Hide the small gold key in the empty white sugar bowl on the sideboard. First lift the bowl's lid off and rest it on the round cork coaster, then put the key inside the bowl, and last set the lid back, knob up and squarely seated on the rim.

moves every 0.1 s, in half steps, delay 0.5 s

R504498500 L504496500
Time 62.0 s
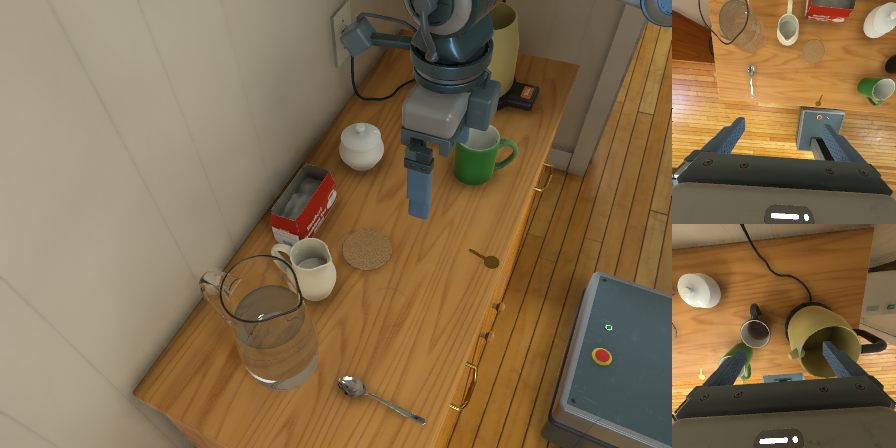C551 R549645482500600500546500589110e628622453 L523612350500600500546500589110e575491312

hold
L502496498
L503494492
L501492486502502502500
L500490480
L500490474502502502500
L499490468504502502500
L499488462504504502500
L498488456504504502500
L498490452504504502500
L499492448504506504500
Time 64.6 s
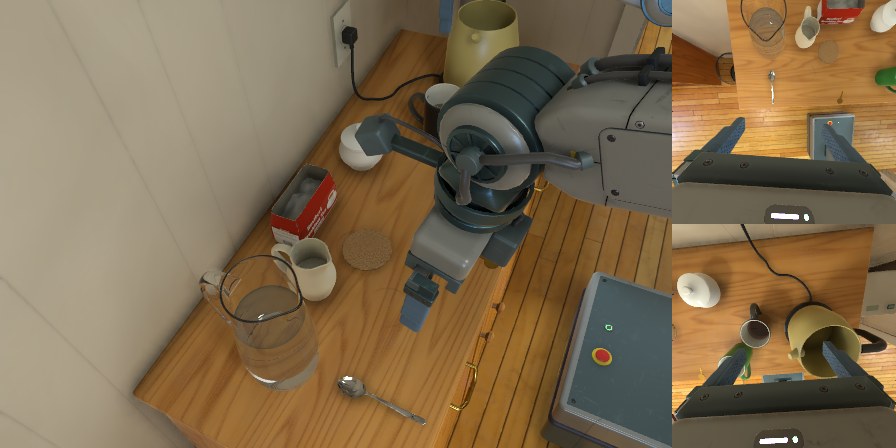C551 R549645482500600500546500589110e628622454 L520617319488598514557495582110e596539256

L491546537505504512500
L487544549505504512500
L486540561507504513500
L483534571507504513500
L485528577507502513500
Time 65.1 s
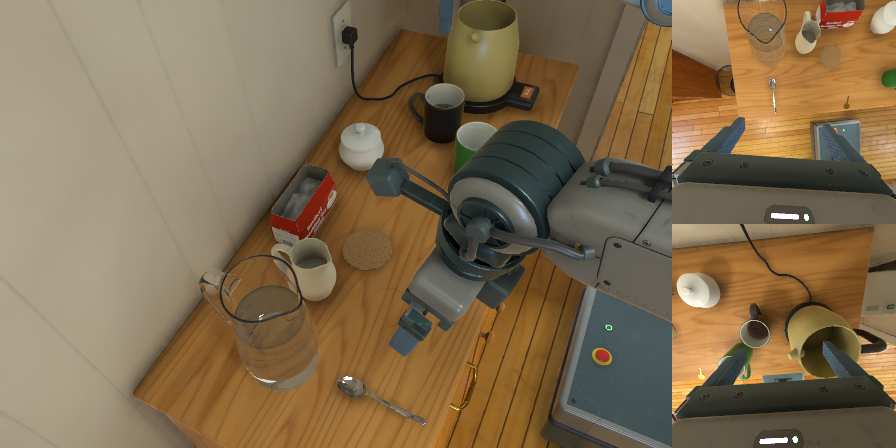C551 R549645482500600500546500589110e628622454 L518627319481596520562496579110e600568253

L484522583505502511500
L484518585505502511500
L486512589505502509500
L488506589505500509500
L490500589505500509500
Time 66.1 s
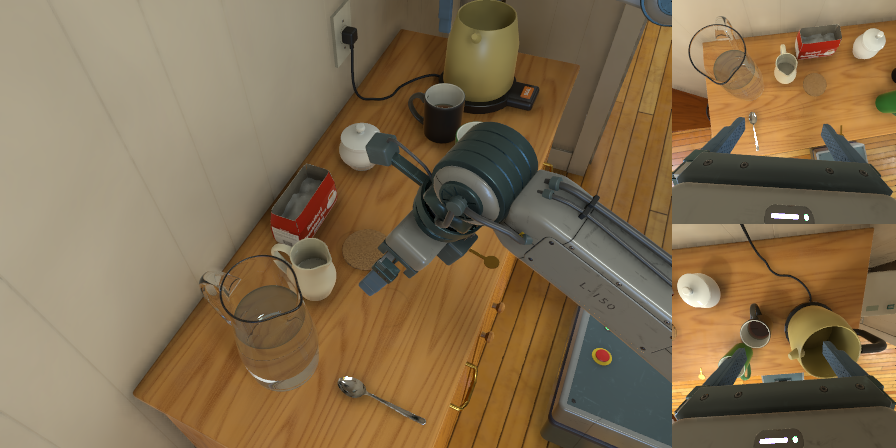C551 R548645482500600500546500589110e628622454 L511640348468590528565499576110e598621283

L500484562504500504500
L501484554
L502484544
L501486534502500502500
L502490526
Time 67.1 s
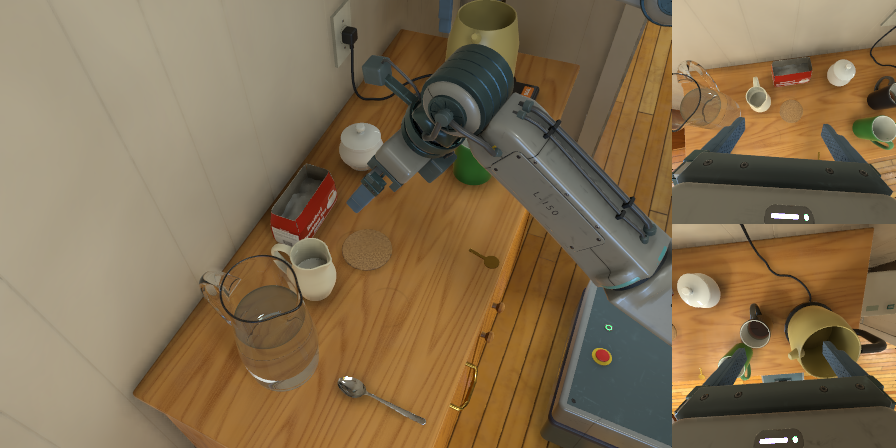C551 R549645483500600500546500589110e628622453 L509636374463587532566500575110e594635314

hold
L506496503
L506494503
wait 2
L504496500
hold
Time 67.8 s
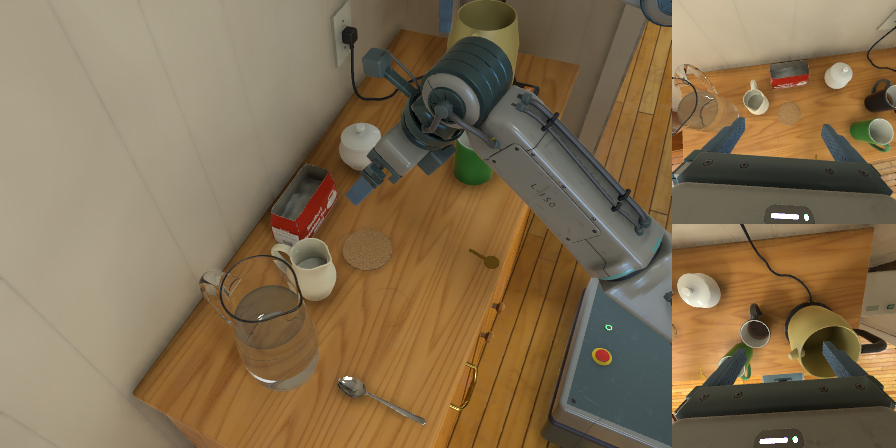C551 R548645482500600500546500589110e628622453 L509636376462587533566500575110e593636315

hold
L499508528498500498460
L497522558496500496460
L494536592495500491460
L492542610491500491500
L491546620489500489500
L491548622487500489460
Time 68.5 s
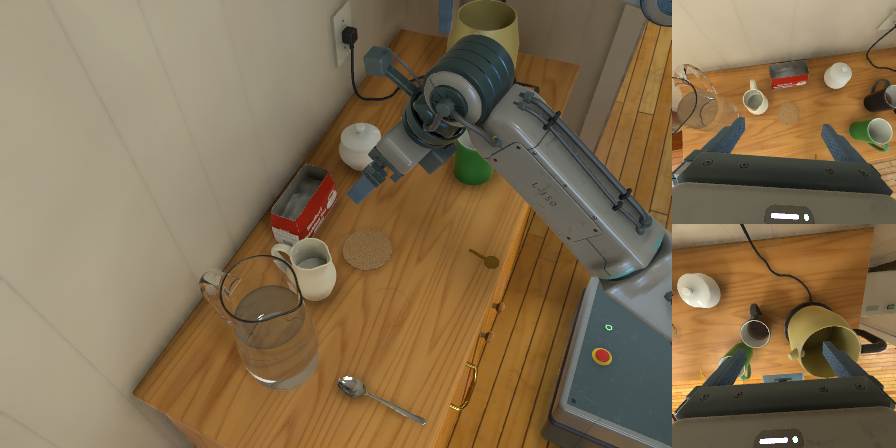C551 R549645482500600500546500589110e628622453 L509636376462587532566500575110e593636316

L491548622487500487473
L491550622487500487500
L491550622487500487500
L491552622487500487500
L491552620487500487500
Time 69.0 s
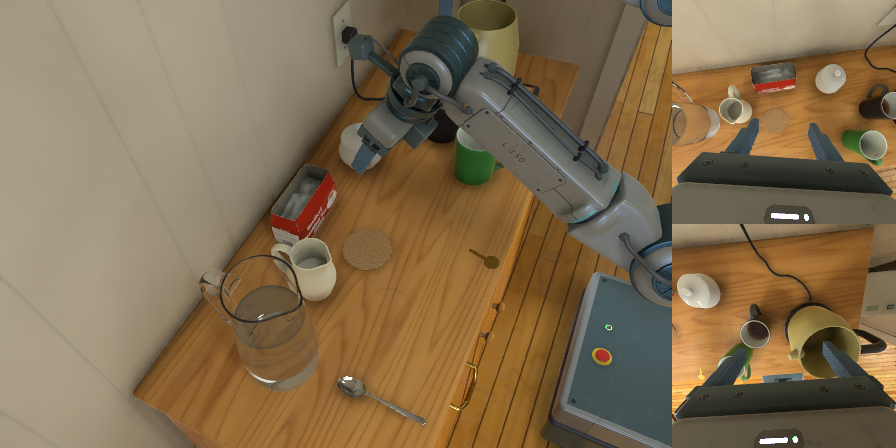C551 R548645483500600500546500589110e628622453 L506645397469591527566500575051e593640346

L493554618489500487500
L493558616489500487500
L492560610491500489500
L493562594493500491500
L495558572495500493500
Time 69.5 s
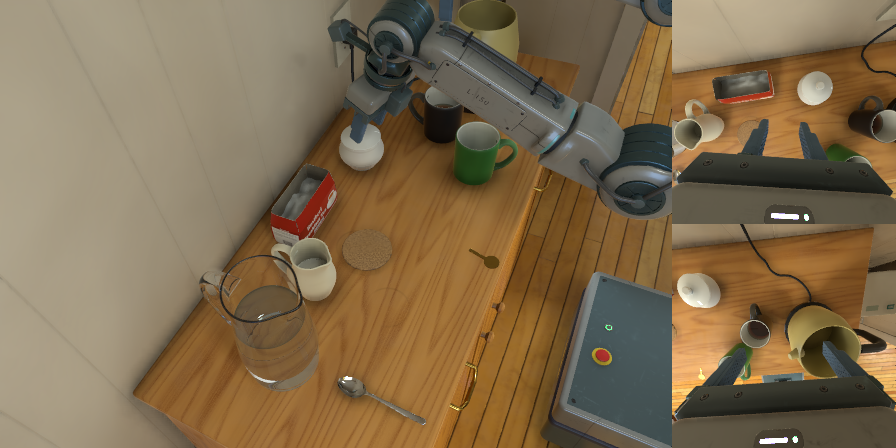C551 R549645483500600500546500589110e628622453 L504656422479596519566500575043e592633373

L498540542
L500520520
hold
hold
hold
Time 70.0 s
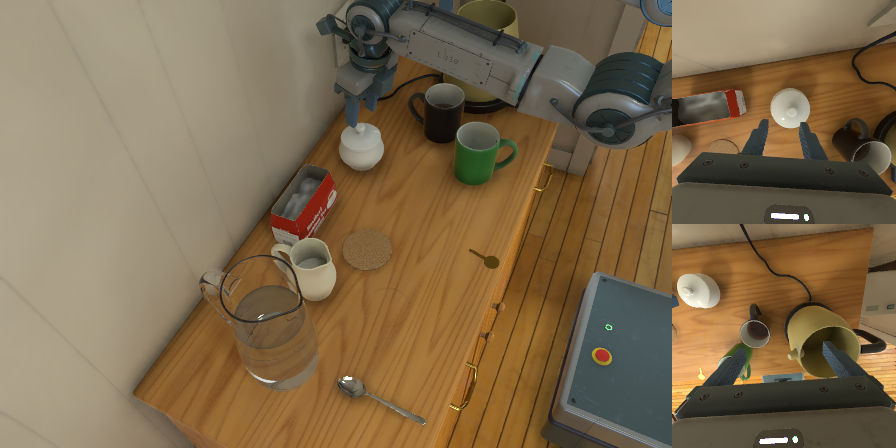C551 R549645483500600500546500589110e628622453 L502670444487598512566500575043e586619389

hold
hold
hold
L500498498
hold
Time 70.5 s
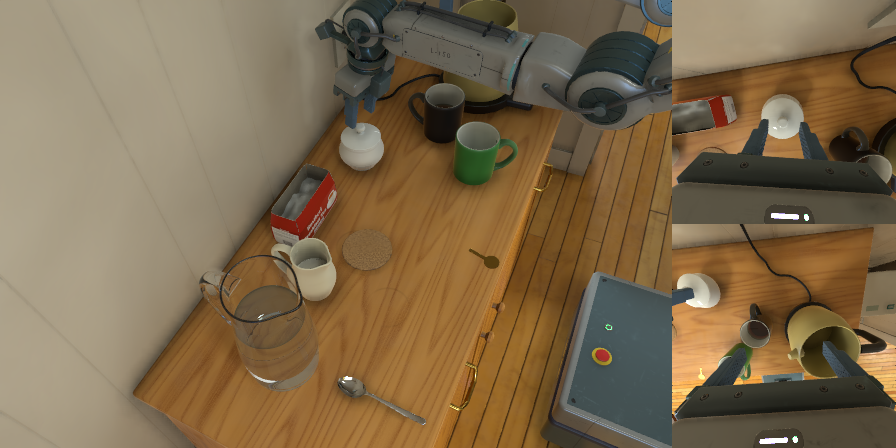C551 R549645483500600500546500589110e628622453 L501672447487599512566500575043e585617391

hold
L502496498
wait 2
L504516498
L504534498
L504544496
L502538498
L502522498
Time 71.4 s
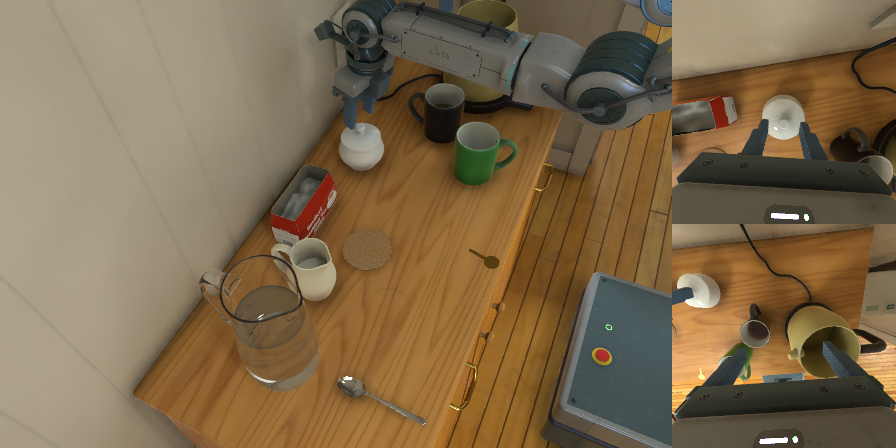C551 R549645483500600500546500589110e628622453 L501673446487599512566500575043e585617390

hold
hold
hold
hold
hold
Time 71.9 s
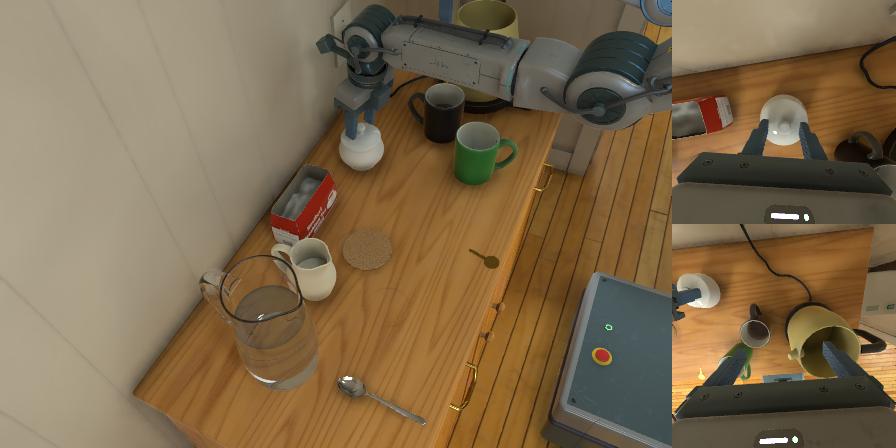C551 R549645483500600500546500589110e628622453 L501680446487599511566500575043e584616390

hold
L504496500
hold
hold
L504496498500500500460
L504496498500500500460
L504496498500500500460
hold
hold
L502496498500500502471
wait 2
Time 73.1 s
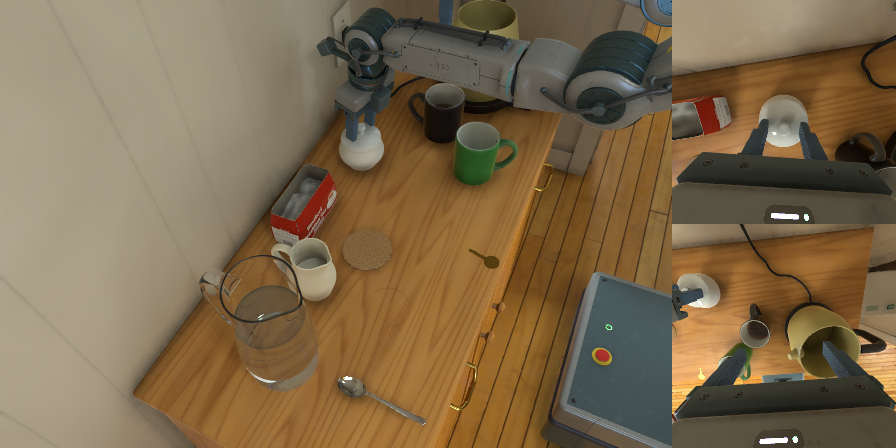C551 R549645483500600500546500589110e628622453 L501680446487599512566500575043e584616390

L502486498500500500500
L504470498
L504456480
L505454450
L504466414
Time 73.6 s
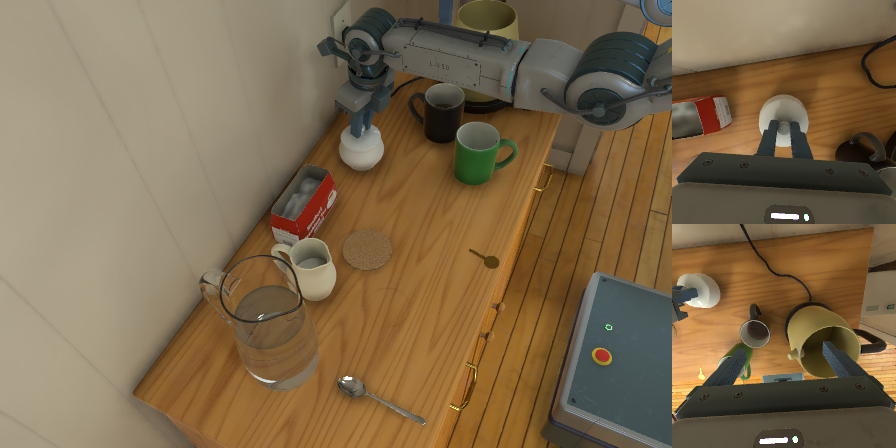C551 R549645483500600500546500589110e628622453 L501680446487598511566500575018e584617390

L504486388
L504508374
L504522370
L502528370
L502532370
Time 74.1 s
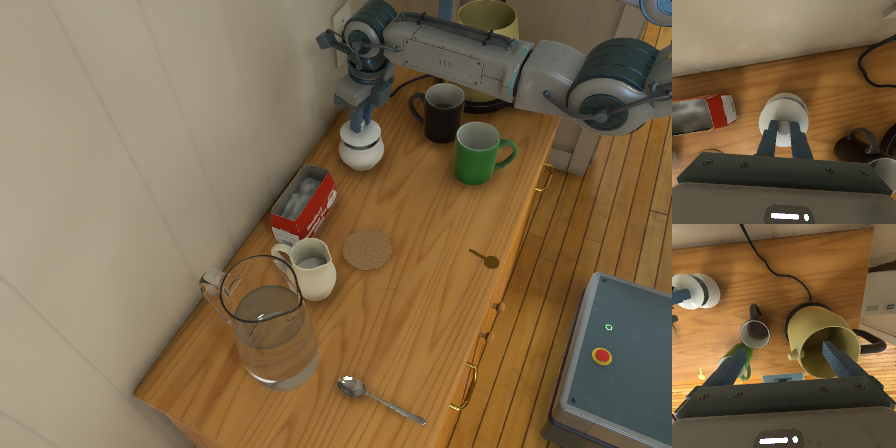C551 R549645483500600500546500589110e628622453 L501674442487598512566500575018e587622386

L504534372
L504536374
L505540384
L503544404
L504540432
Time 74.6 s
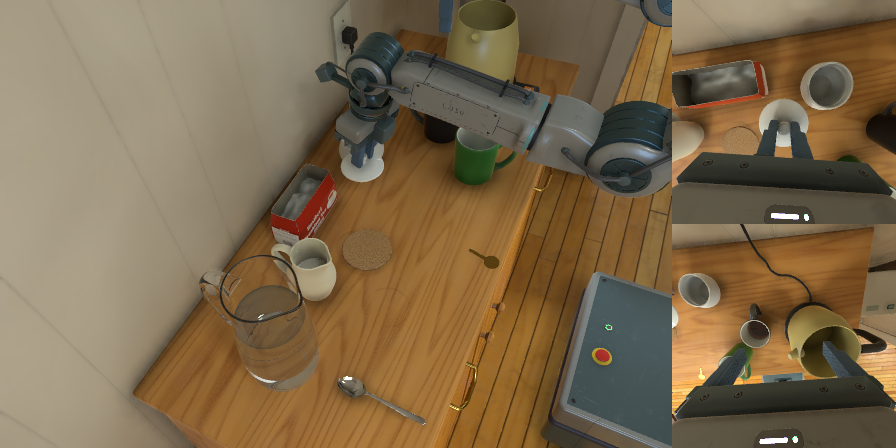C551 R548645482500600500546500589110e628622453 L501677416487598512566500575018e590634368

L503524464
hold
hold
hold
hold
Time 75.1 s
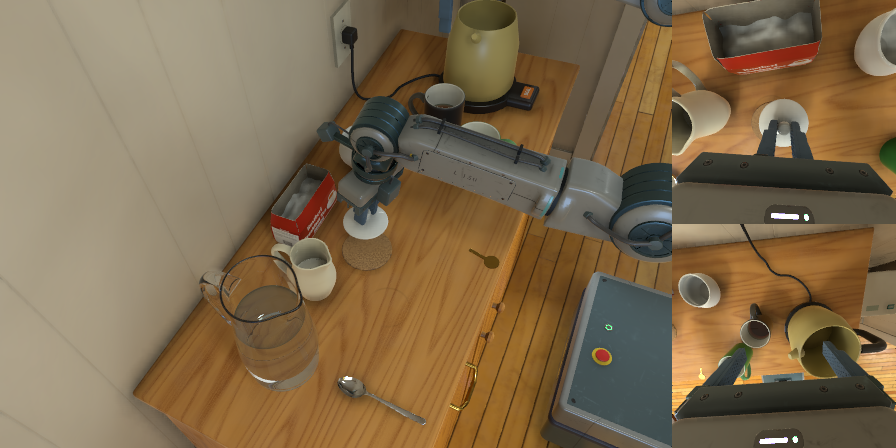C551 R549645482500600500546500589110e628622453 L502686393487598512566500575018e593639350

L502510502
L502522504
L502528504
L502522502
L504512500
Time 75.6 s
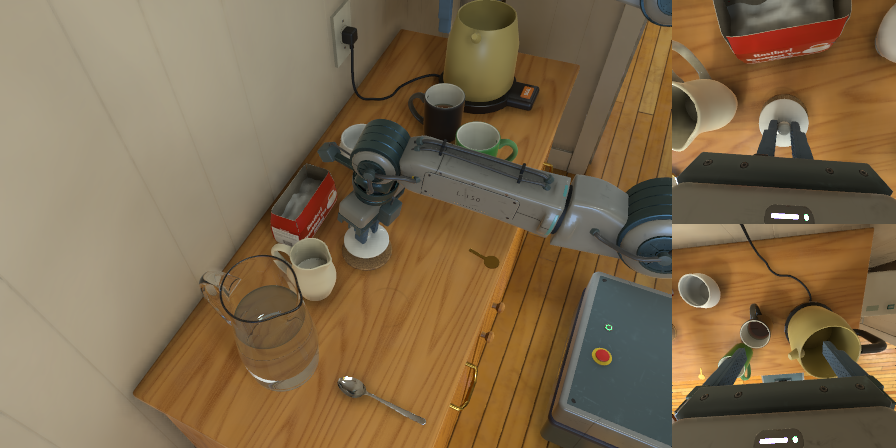C551 R548645483500600500546500589110e628622453 L502688390487598511566500575018e593639349

L504506500500500500518
hold
hold
hold
hold
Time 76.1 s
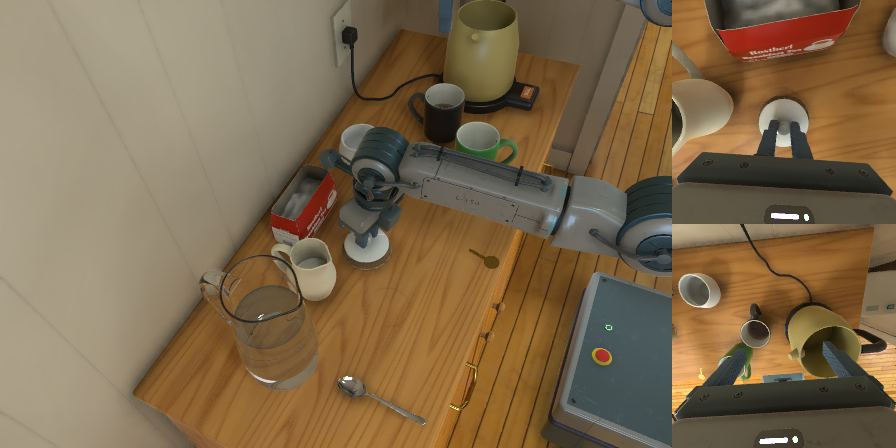C551 R548645482500600500546500589110e628622453 L502693390487598512566500575018e593640350

hold
hold
hold
L504466500500500502500
L510438499502500502486
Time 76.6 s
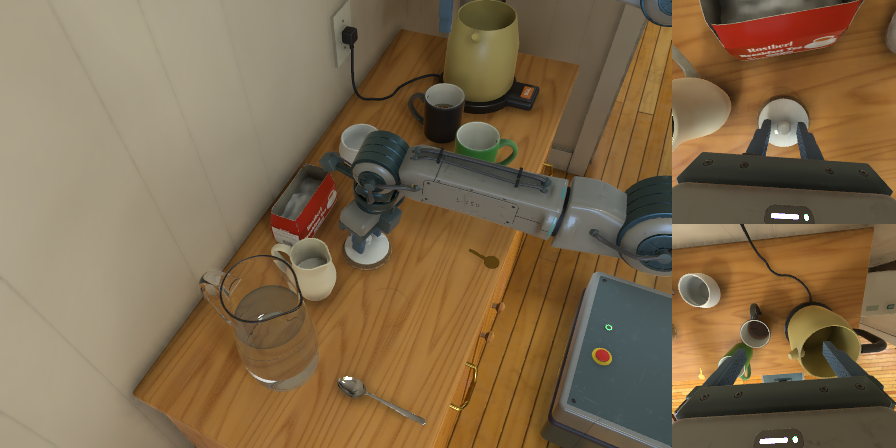C551 R549645482500600500546500589110e628622453 L502694390487599512566500575036e593640350

L537422495504500504500
L569428492504500504500
L601452489505500507500
L620472487505500507500
L630490484507500509500
L632496484507500509500
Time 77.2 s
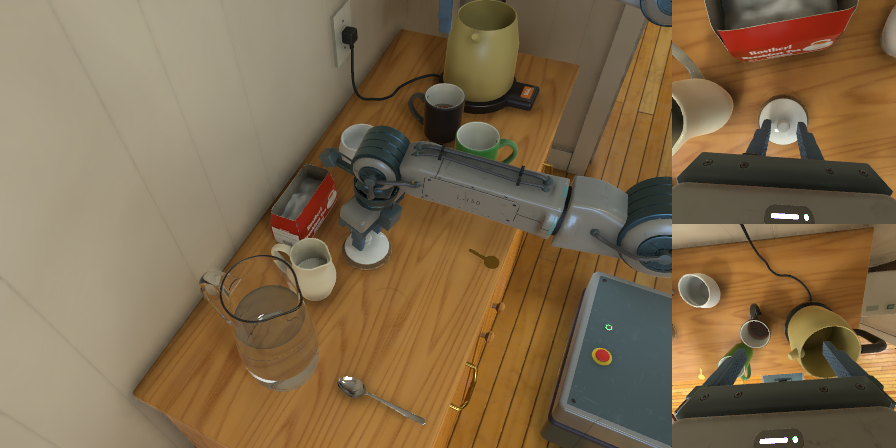C551 R548645482500600500546500589110e628622453 L502688390486598512566500575036e594640348

L634498484509500509500
L630502486507500507500
L620524487507500507500
L601548489507500507500
L569570492505500507500
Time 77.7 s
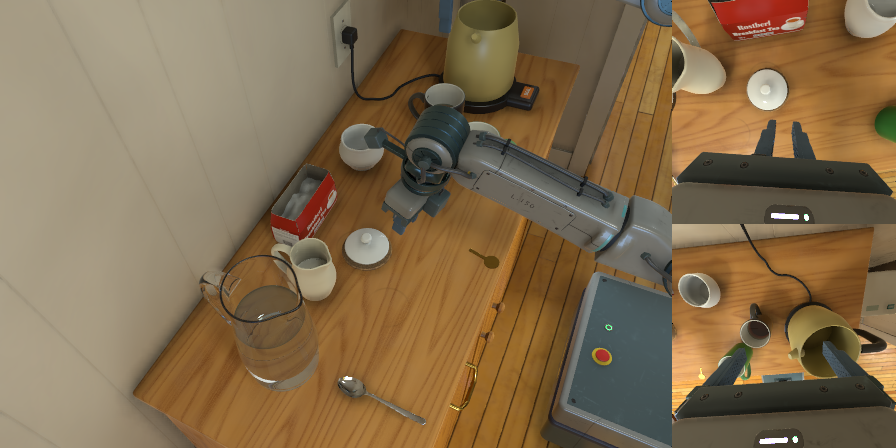C551 R549645482500600500546500589110e628622453 L523681387481597516566500575022e614651338

L541574496
L518556500
hold
hold
hold
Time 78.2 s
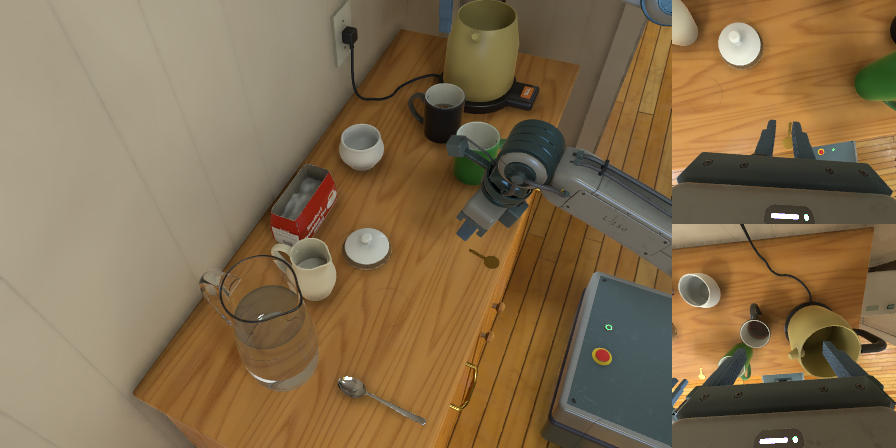C551 R549645482500600500546500589110e628622453 L547686385476595521565500576022e639656329

hold
L502512500
L500528500502502500500
L500534500
L500528500
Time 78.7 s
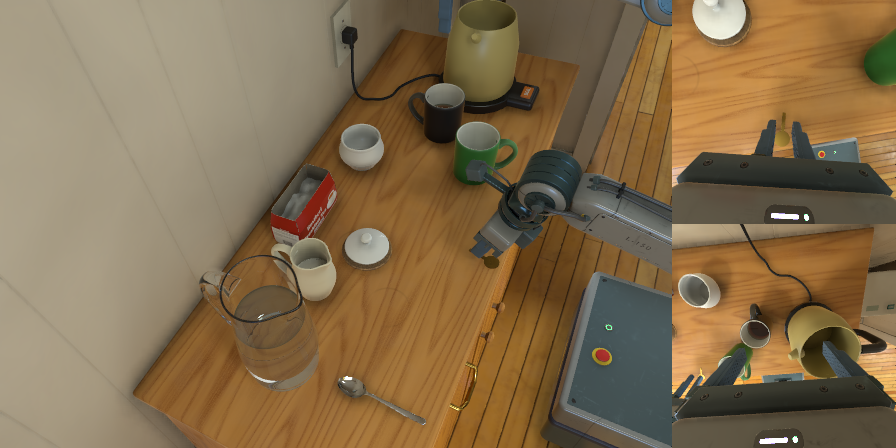C551 R548645483500600500546500589110e628622453 L550695384475594522566500576022e643656329

hold
L502506500
hold
hold
hold
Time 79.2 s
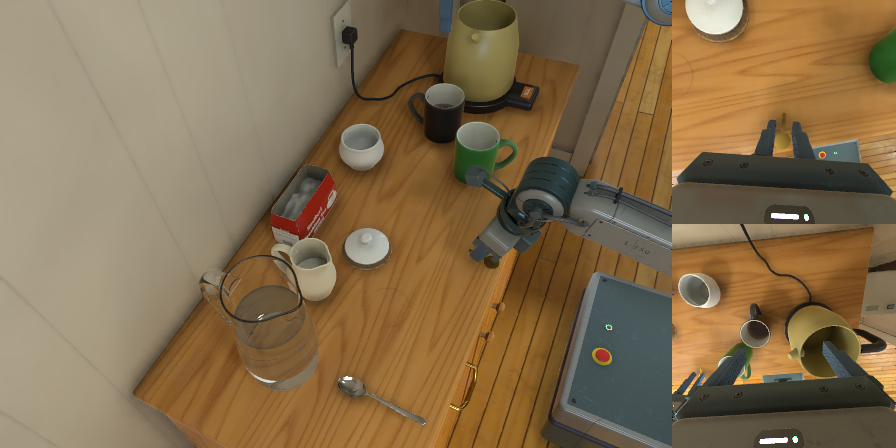C551 R549645482500600500546500589110e628622453 L550699384475594523566500575022e643656329

L502502500500500500477
hold
hold
hold
hold
hold
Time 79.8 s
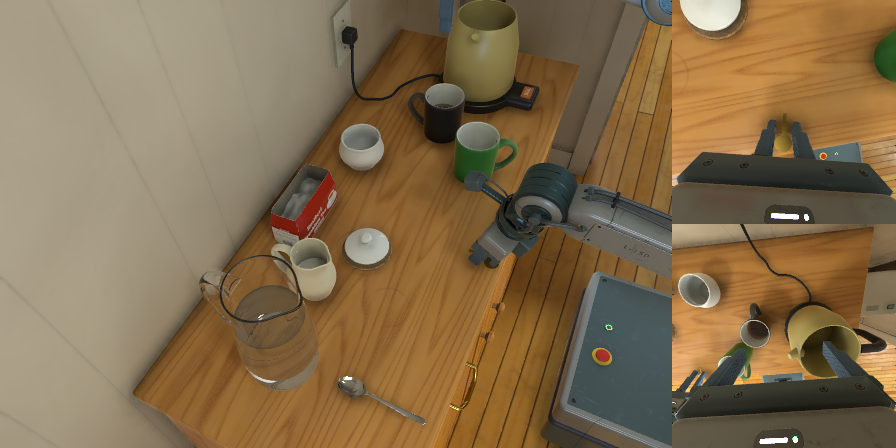C551 R549645482500600500546500589110e628622454 L550700384474594523566500575022e643656329

hold
hold
L502500500
L500484504
L493466511
L475448534
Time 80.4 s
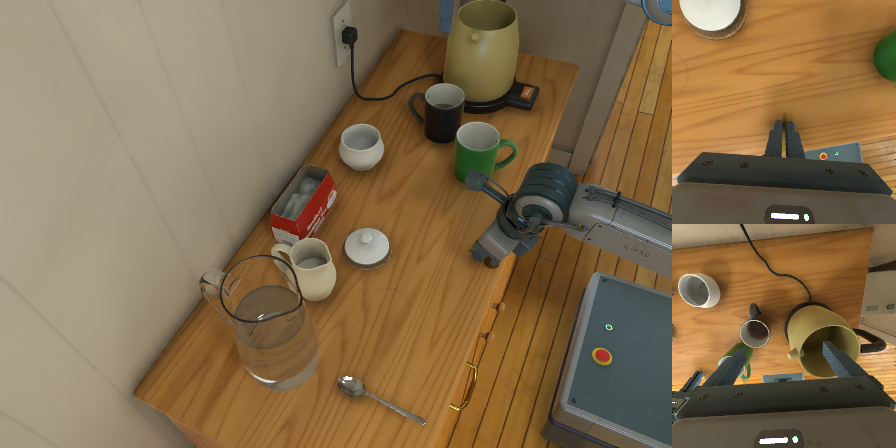C551 R549645483500600500546500589110e628622454 L550700384474594523566500575005e644656329

L457444556
L440448581
L429456594
L424460602
L422462603
L422462601
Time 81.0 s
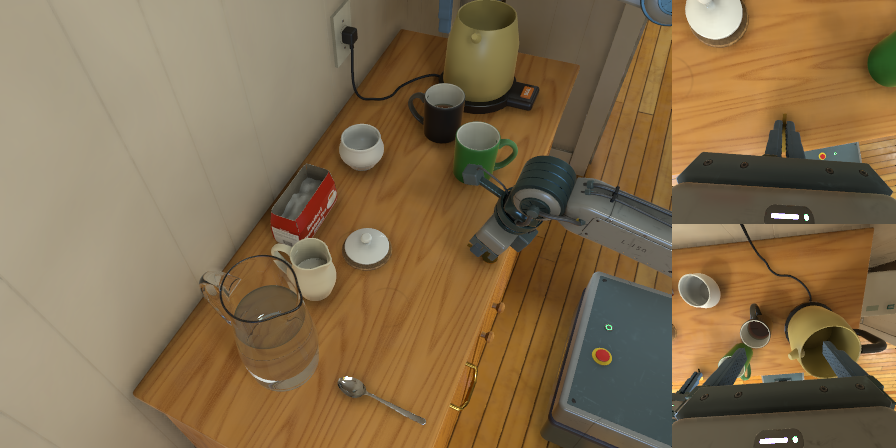C551 R548645482500600500546500589110e628622453 L547695387474594523566500575005e640656334

L422464601
L422464601
L422466601
L422466603
L422468603
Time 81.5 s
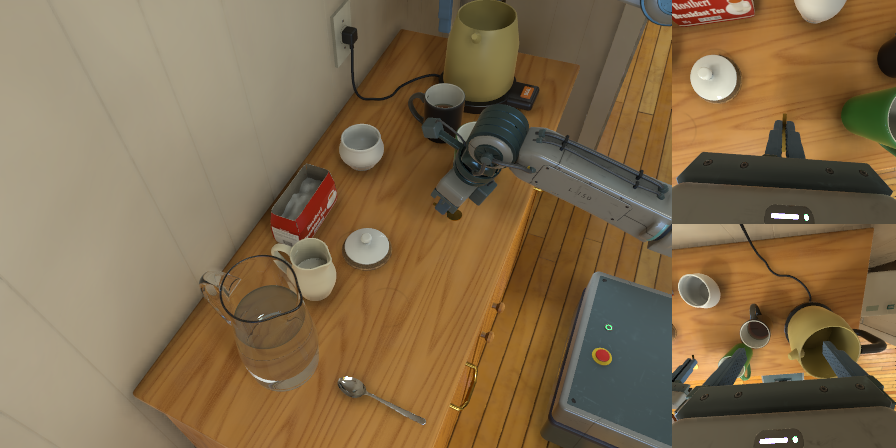C551 R548645483500600500546500589110e628622453 L532687406475594523566500575005e624653355

L422472603
L425480600
L434494588
L445508569
L468510543
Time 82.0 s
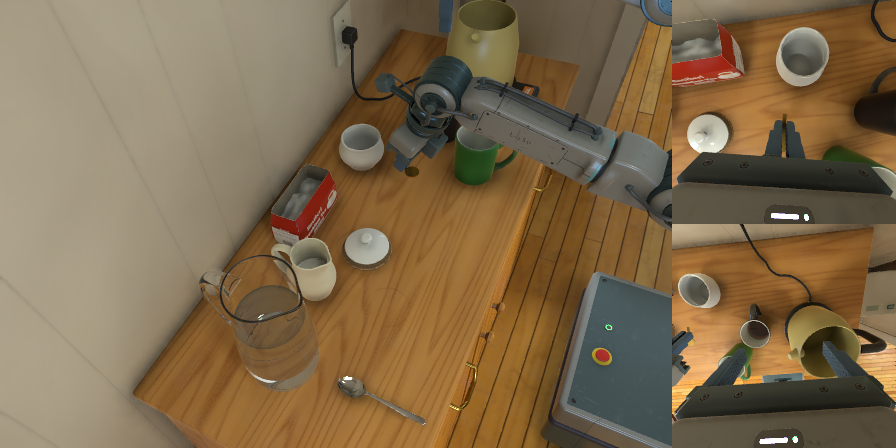C551 R549645483500600500546500589110e628622453 L516681427475594523566500575005e607642374

L486506521
hold
hold
hold
hold
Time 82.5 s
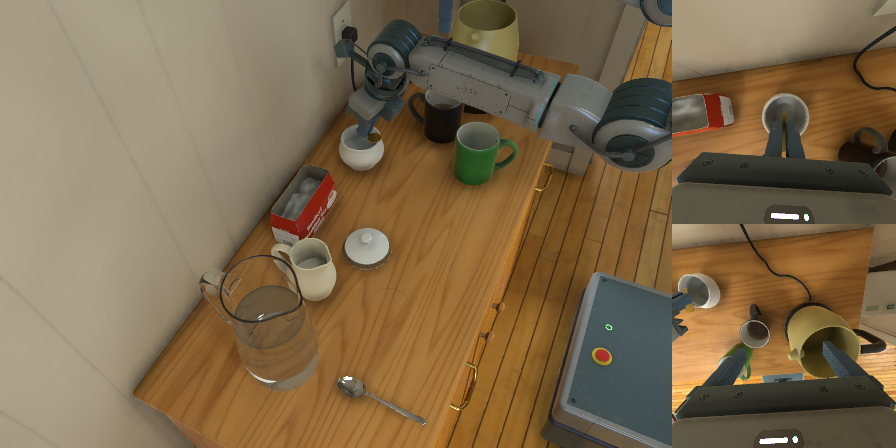C551 R549645483500600500546500589110e628622453 L501679446475594523566500575005e592626386

L500524500
L498550500
L498574500
L500578498
L502568498
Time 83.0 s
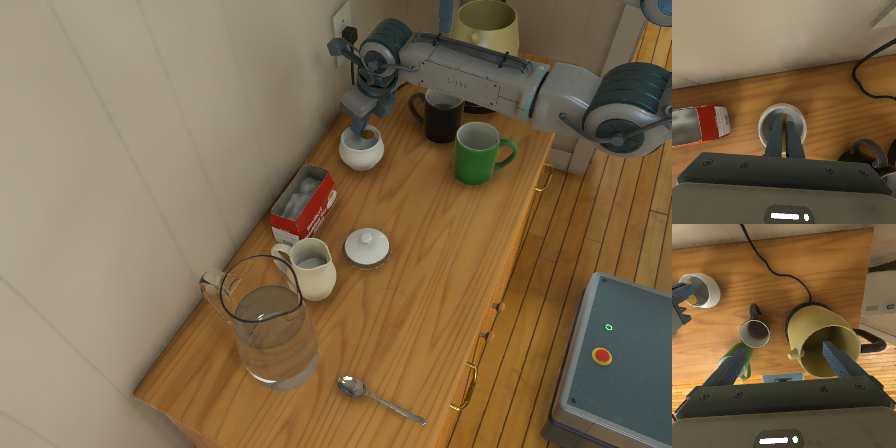C551 R549645482500600500546500589110e628622453 L500680448474594523566500575005e591626386

L504550498
L504528498
L504512498500500500510
L502502498500500500509
hold
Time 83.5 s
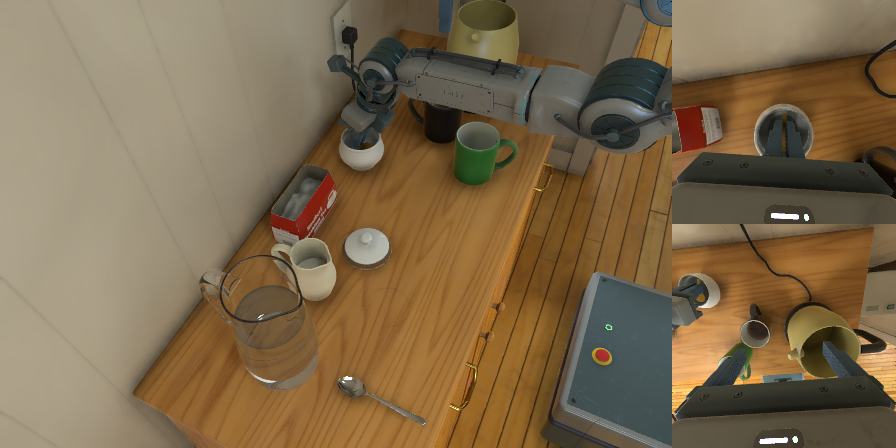C551 R549645483500600500546500589110e628622453 L499692448475594523566500575005e588623387

hold
hold
hold
hold
hold
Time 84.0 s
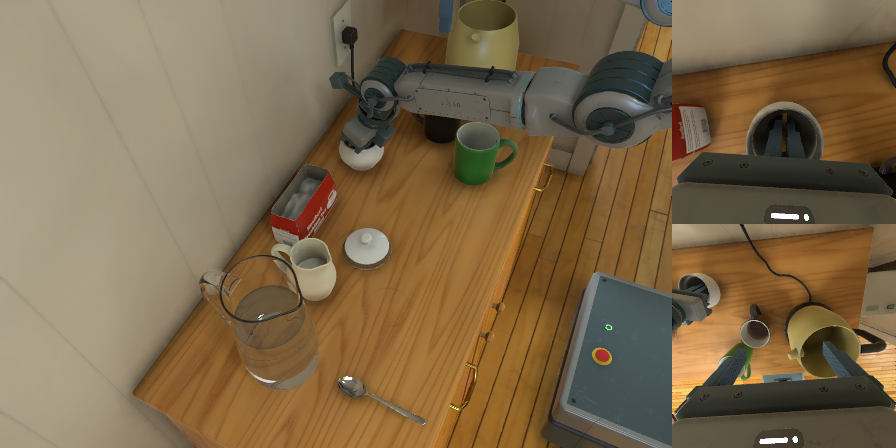C551 R549645483500600500546500589110e628622453 L499697448475594523566500575015e587621387

hold
L504466498
L504434498
L504398498
L505382494498500500530
L504378476496500498500
L506390452494500495500
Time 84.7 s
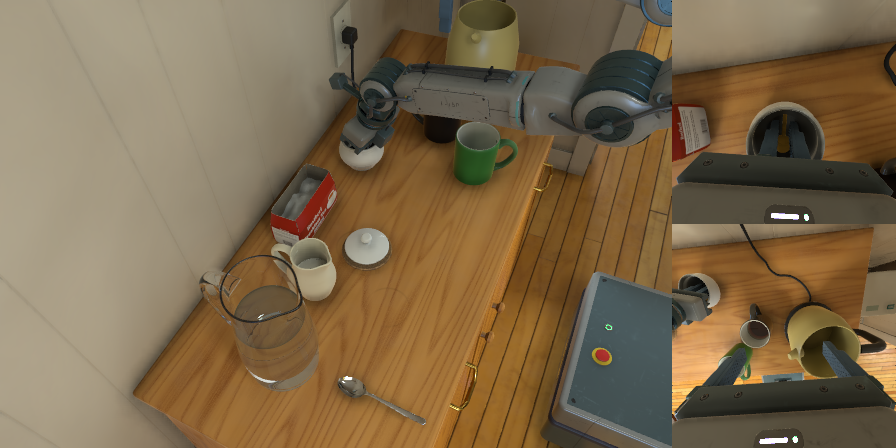C551 R549645483500600500546500589110e628622453 L499698448475594523566500575014e587622387

L506422416495500493500
L506456390495500493500
L506482370495500491500
L506494364493500491500
L507498362493500491500
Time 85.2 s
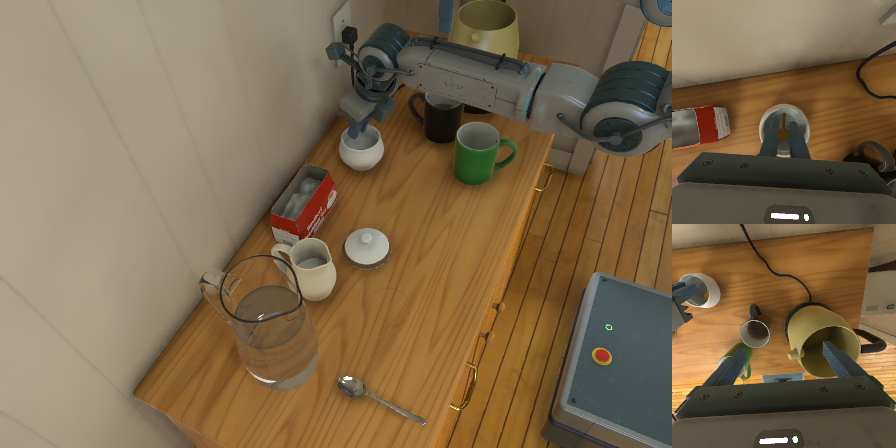C551 R549645483500600500546500589110e628622453 L499677446475594522566500575014e591626385

L508498364493500493500
L508498366493500493500
L508504368493500493500
L507532384493500493500
L507560406495500493500
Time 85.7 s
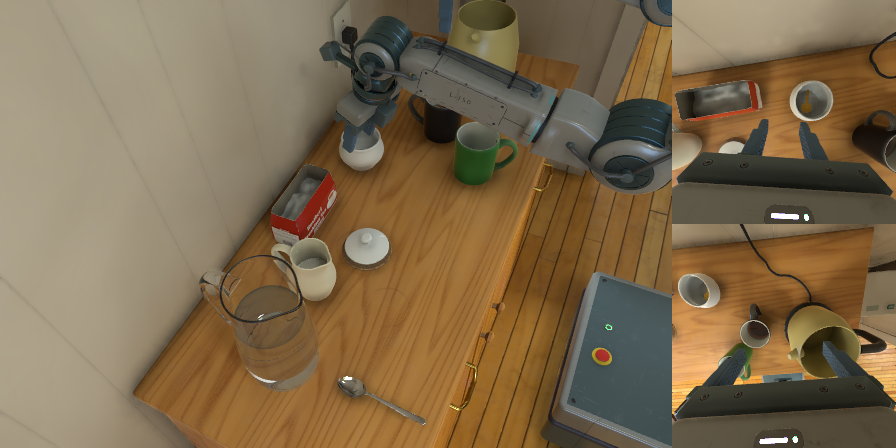C551 R549645482500600500546500589110e628622453 L500670423480596518566500575044e591633370

L506582438495500493500
L505582466
R504498502 L505558488
hold
L502506500
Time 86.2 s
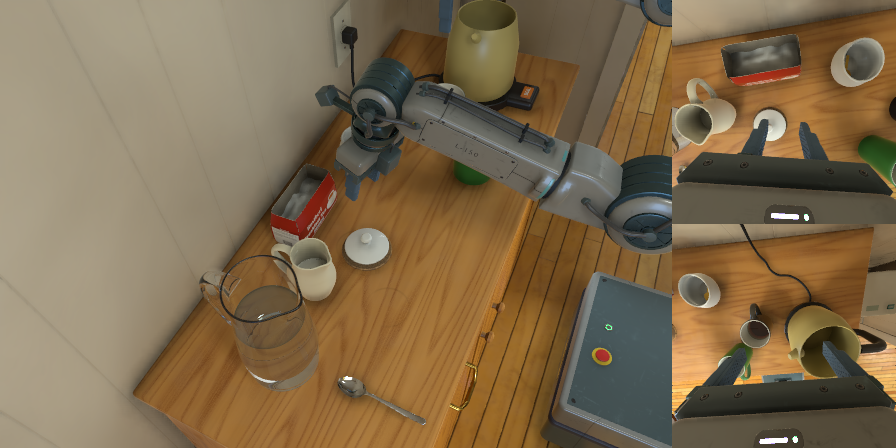C551 R549645482500600500546500589110e628622453 L501673396484598513566500575044e591638352

hold
hold
hold
hold
hold
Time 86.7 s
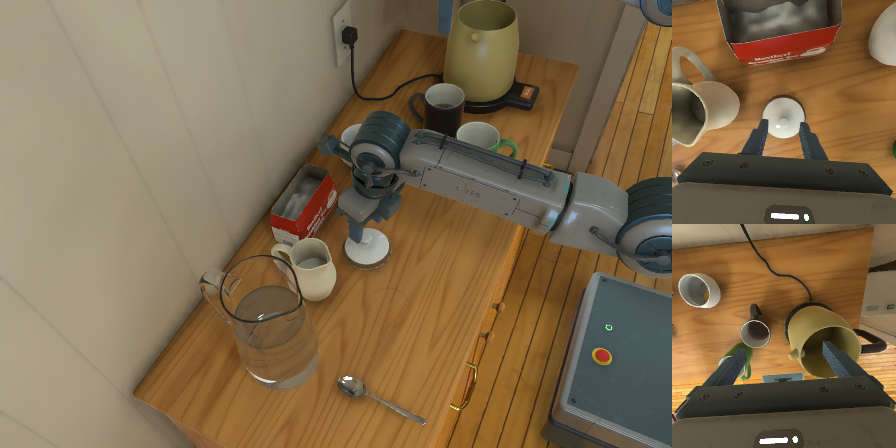C551 R548645483500600500546500589110e628622453 L502686390487598512566500575044e593639349

L502496504
hold
hold
hold
L504516500
L504536500
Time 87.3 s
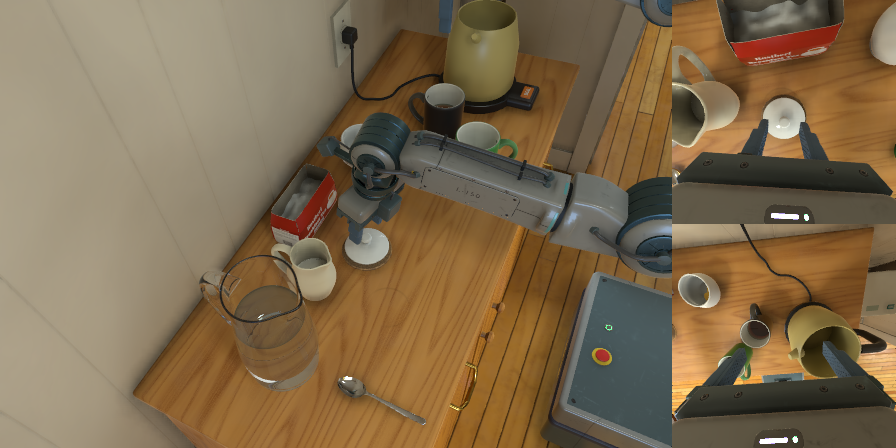C551 R549645482500600500546500589110e628622453 L501686390487598512566500575044e593639349

L504546500
L504538500
L502522500
hold
hold
hold
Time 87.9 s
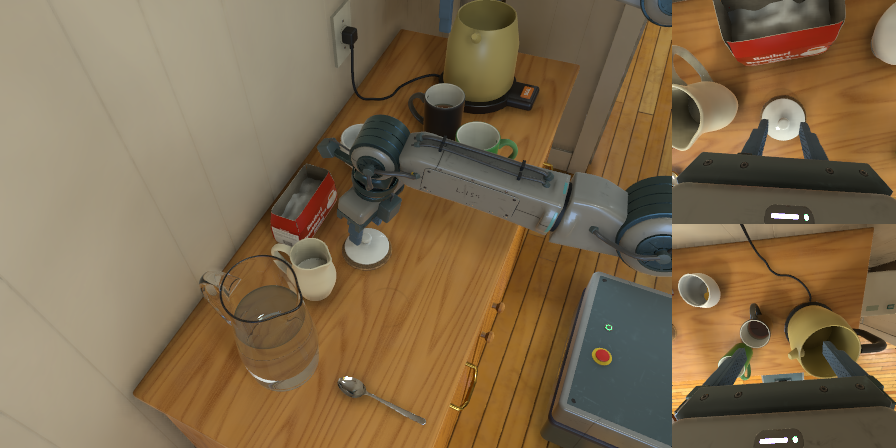C551 R549645482500600500546500589110e628622453 L502689390487598512566500575044e593639350

L504496500500500500460
L504496500500500500460
L504498500500500500460
hold
hold
L502496500500500500472
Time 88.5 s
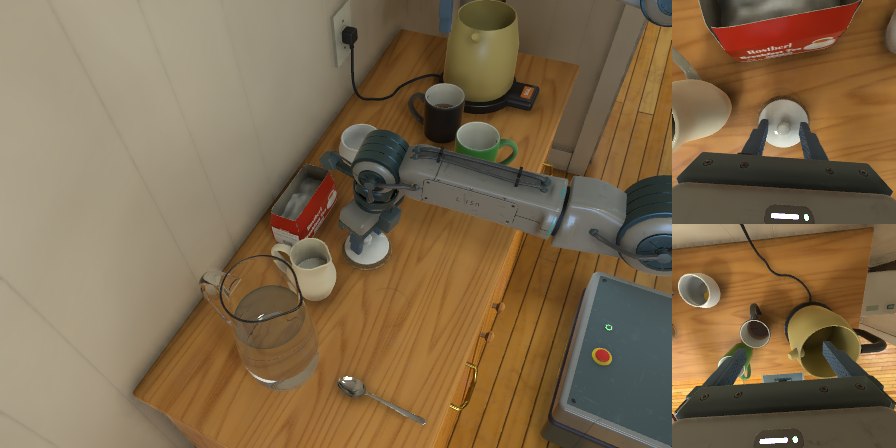C551 R549645482500600500546500589110e628622453 L502694390487598512566500575044e593640350

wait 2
L502494500
L502478502
L501458508
L501436530
L503424556
L502426589
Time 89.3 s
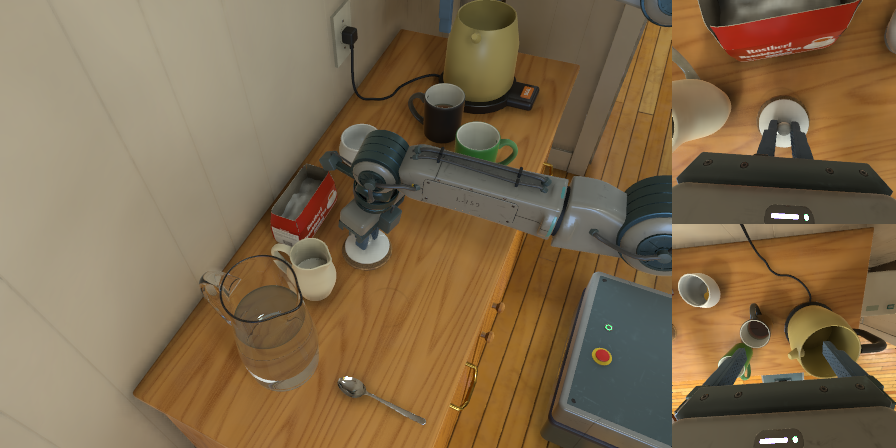C551 R549645482500600500546500589110e628622453 L502694390487598512566500575018e593640350

L502438611
L501452625
L502460631
L502464631
L502466631
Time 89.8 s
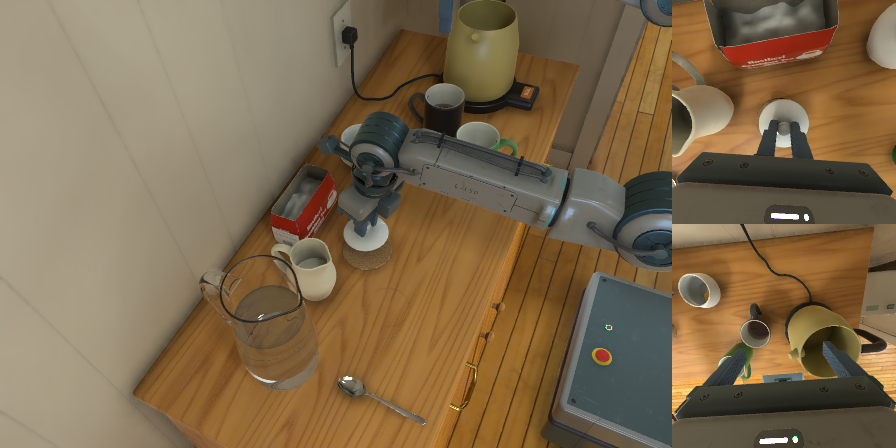C551 R549645482500600500546500589110e628622453 L501684395487598512566500575018e592638355

L502472631
L502480629
L502496615
L502512591
L503514556
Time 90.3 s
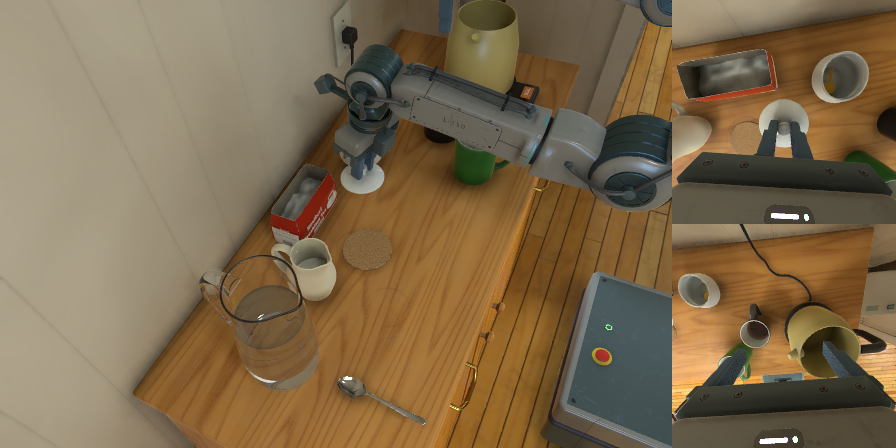C551 R549645483500600500546500589110e628622453 L501675421487599511566500575018e588629375

hold
hold
hold
hold
hold
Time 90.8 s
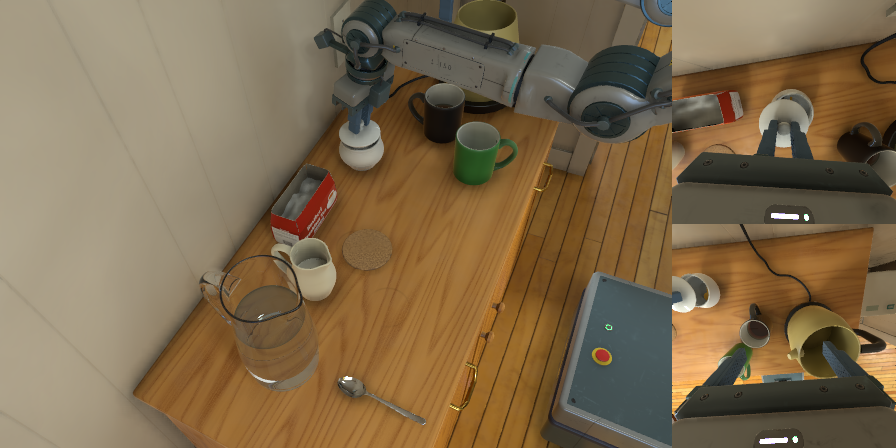C551 R549645483500600500546500589110e628623453 L501675445487599511566500575018e584617390

hold
hold
L502496496
hold
hold
